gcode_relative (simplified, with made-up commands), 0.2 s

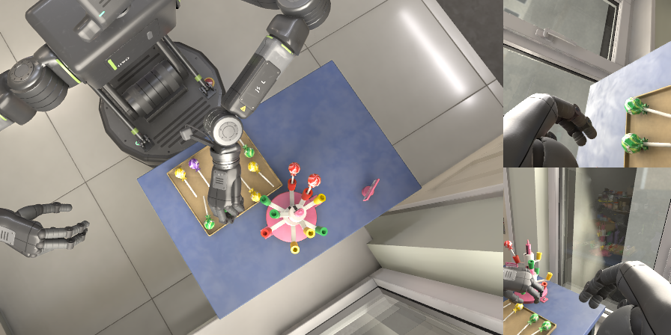R 401 -329 1063, 22 63 -74, 93 8 35, 47, tips 15 16 124, 23 77 126, 7 78 125, -10 40 66, -21 39 60. L 576 -76 882, 46 3 -89, -45 87 -20, 33, tips 15 -23 124, 24 -71 125, 6 -71 125, -10 -40 66, -21 -39 59. Camera 667 -87 1899, -13 10 -99, 67 74 -1

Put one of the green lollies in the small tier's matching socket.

T1 G91 G1 X0.0 Y0.0 Z0.0 A0.0 B0.0 C0.0 S47.1
T2 G91 G1 X-2.8 Y-19.1 Z-7.6 A-2.0 B5.1 C-5.5 S33.7
